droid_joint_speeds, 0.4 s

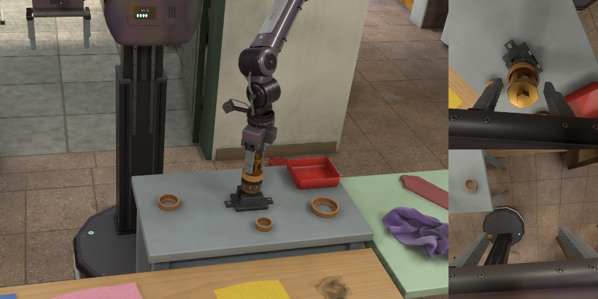R joints -16 146 33 100 -82 53 130, 448 -284 439, 0 0 -100, 0 -100 0, 110. L joints 111 25 -134 83 -57 23 -162, 559 193 136, 0 0 -100, -77 64 0, 65. Torso joints 803. Base. Camera 1930 -336 1094, -80 26 -53, 26 96 8

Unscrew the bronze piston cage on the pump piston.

[0.00, 0.00, 0.00, 0.00, 0.00, 0.00, 0.00, 0.00, 0.01, 0.00, 0.00, 0.02, 0.00, -0.03, 0.01, 0.69, 0.000, 0.000, 0.000, 0.000]
